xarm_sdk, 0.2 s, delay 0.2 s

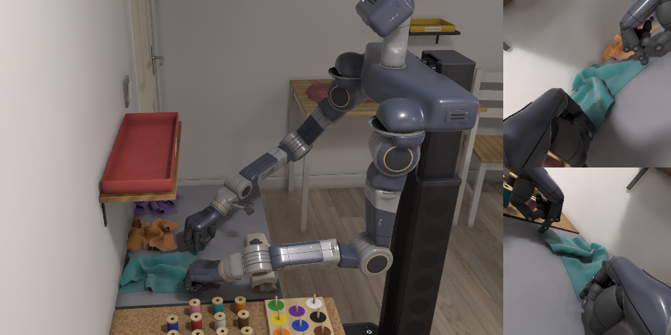R 558 -28 13, 28 20 -94, 76 55 34, 0, tips 21 44 80, 17 47 124, 6 44 75, -10 40 66, -22 38 60. L 555 152 12, 32 -15 -94, -85 39 -35, 0, tips 22 -44 80, 17 -48 124, 6 -44 74, -10 -40 67, -22 -39 60. Base. Camera 508 1289 942, -8 -89 -44, -100 9 0
right.set_servo_cartesian([558.1, -27.7, 12.6, 160.0, 0.0, 125.5])
right.set_gripper_position(0)
right.move_thumb(21.2, 43.8, 80.3)
right.move_index(17.2, 47.5, 124.4)
right.move_middle(6.2, 43.8, 74.6)
right.move_ring(-9.9, 39.9, 66.4)
right.move_little(-22.2, 38.5, 60.0)
left.set_servo_cartesian([555.4, 152.4, 12.3, -159.5, -0.1, -115.0])
left.set_gripper_position(0)
left.move_thumb(21.6, -43.6, 80.4)
left.move_index(17.2, -48.0, 124.0)
left.move_middle(5.9, -43.9, 74.3)
left.move_ring(-10.2, -40.4, 66.5)
left.move_little(-22.3, -38.7, 60.0)
base.move(0.0, 0.0, 0.0)

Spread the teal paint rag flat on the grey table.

right.set_servo_cartesian([544.1, -35.3, 11.8, 162.3, -0.2, 123.7])
right.move_thumb(21.2, 43.9, 80.1)
right.move_index(17.2, 48.5, 124.4)
right.move_middle(6.2, 43.8, 74.5)
right.move_ring(-9.8, 40.4, 66.7)
right.move_little(-22.0, 38.4, 60.2)
left.set_servo_cartesian([541.0, 152.0, 10.6, -161.5, 0.0, -114.1])
left.move_thumb(22.4, -43.8, 80.7)
left.move_index(18.7, -39.9, 120.6)
left.move_middle(5.9, -43.3, 75.1)
left.move_ring(-10.2, -40.4, 66.4)
left.move_little(-22.7, -38.6, 60.6)
